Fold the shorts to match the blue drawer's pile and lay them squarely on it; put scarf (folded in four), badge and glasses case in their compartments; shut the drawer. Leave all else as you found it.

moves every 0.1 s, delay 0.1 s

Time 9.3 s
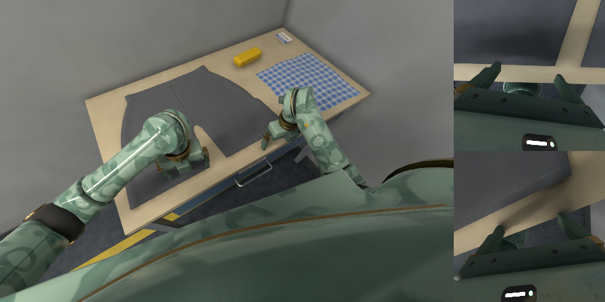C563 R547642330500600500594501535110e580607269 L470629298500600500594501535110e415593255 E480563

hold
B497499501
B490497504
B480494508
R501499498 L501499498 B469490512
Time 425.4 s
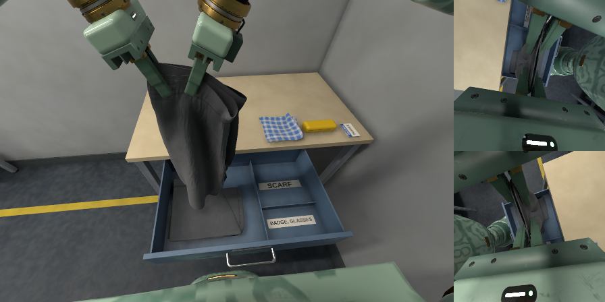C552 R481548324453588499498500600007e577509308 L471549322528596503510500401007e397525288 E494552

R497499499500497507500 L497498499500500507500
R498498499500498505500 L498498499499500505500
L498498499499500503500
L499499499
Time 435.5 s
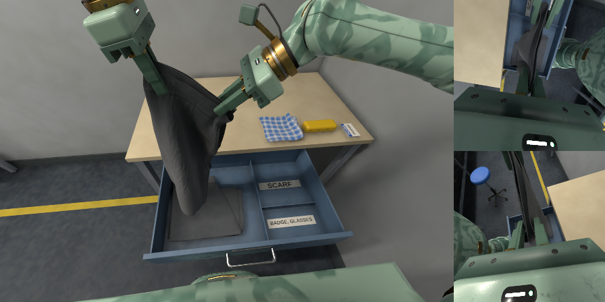C552 R494558324425566496494500600020e603532302 L469548322520598502511500401007e399520288 E494552

R498503499
R495506498
R492508497
R491508497
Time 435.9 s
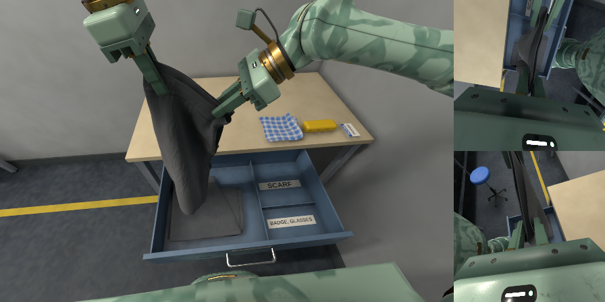C552 R492561323425566496494500600020e602533303 L469548322520598502511500401007e399520288 E494552

R492508498
R494507498
R497504499
hold
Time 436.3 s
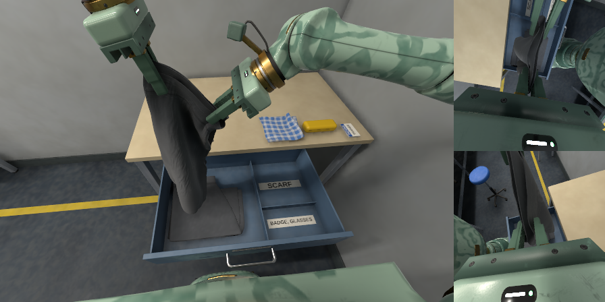C552 R489564323425566496494500600020e600534304 L469548322520598502511500401007e399520288 E494552

hold
R500499499500500501490
R500499499500500501490
R500499499500500500490
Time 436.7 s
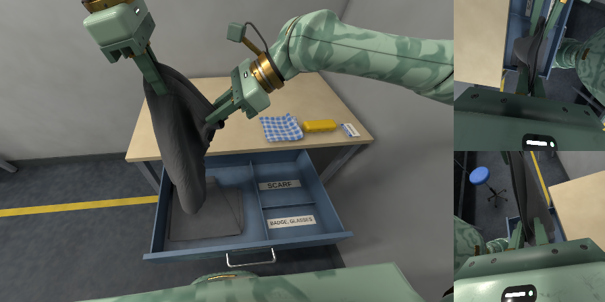C552 R489563323424565496494500600010e600535304 L469548322520598502511500401007e399520288 E494552

R500499499500500500503
hold
R500500500500500500493
R500500500500500500494
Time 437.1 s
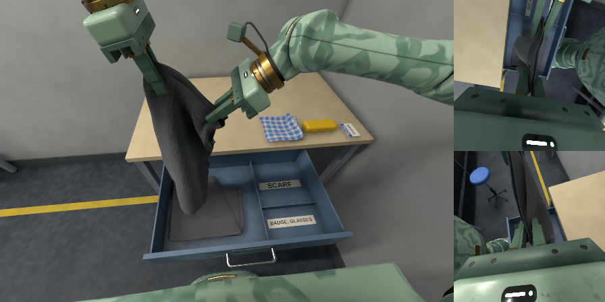C552 R489563323424565496494500600006e600535304 L469548322520598502511500401007e399520288 E494552

hold
hold
hold
hold
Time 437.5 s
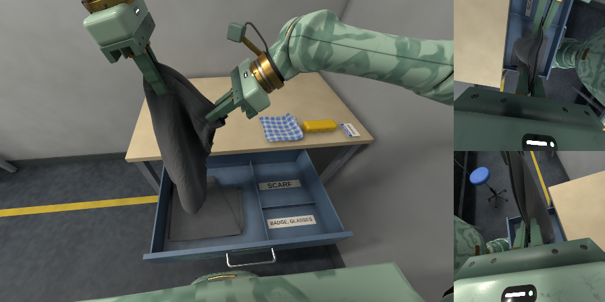C552 R489563323424565496494500600007e600535304 L469548322520598502511500401007e399520288 E494552

hold
hold
hold
hold
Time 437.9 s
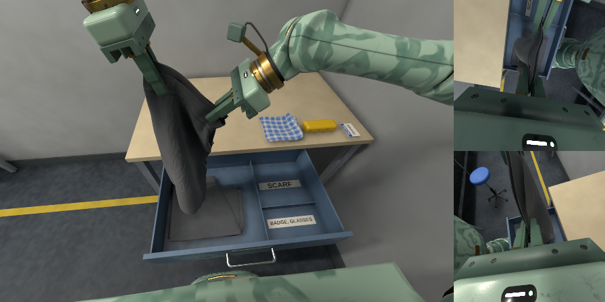C552 R489564323424565496494500600007e600535304 L469548322520598502511500401007e399520288 E494552

hold
hold
hold
hold
